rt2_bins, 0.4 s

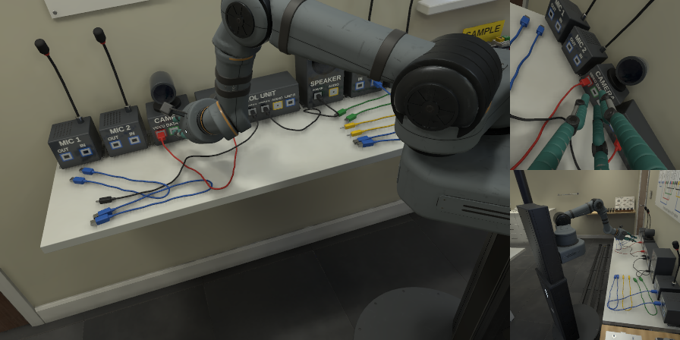R 723 -58 856, 79 -41 -46, 41 -21 89, 23. Base. Camera 134 632 1389, 38 -68 -63, -91 -40 -11

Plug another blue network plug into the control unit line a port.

0 180 176 128 127 127 166 208 128 128 128
